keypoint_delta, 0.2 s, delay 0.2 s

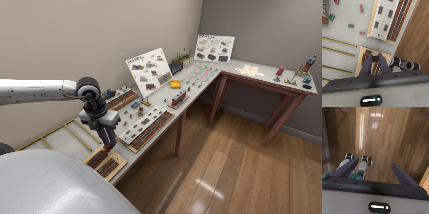R 385 175 -32, 0 100 0, 80 0 -60, 128. L -215 466 340, 1 100 0, 98 -1 -21, 25. Base. Head 37 39. Camera 552, 0 63 78, 100 0 0

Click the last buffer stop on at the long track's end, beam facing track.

R500500500 L532522475470501497526501502 B500500500 E500500
